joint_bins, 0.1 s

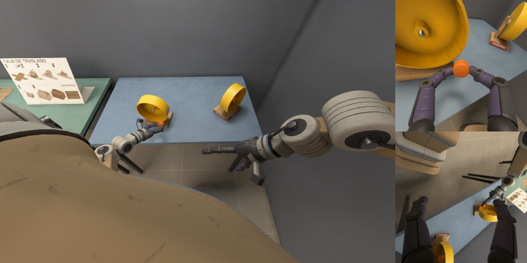R joints 85 16 -90 115 -58 0 84, 254 30 299, -16 52 -84, -20 81 55, 126, tips 0 -74 146, 0 74 147. L joints -10 -2 55 84 -58 -13 100, 370 430 101, 90 -8 -43, 4 -96 27, 24, tips 0 21 145, 0 -20 146. Torso joints 666. Base. Camera 76 34 722, 48 25 -84, 46 -89 0

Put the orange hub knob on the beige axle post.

128 128 128 128 128 128 128 255 128 128 128 128 128 128 132 127 138 110 127 153 135 18 128 128 128 128 128 128 128 128 128 128
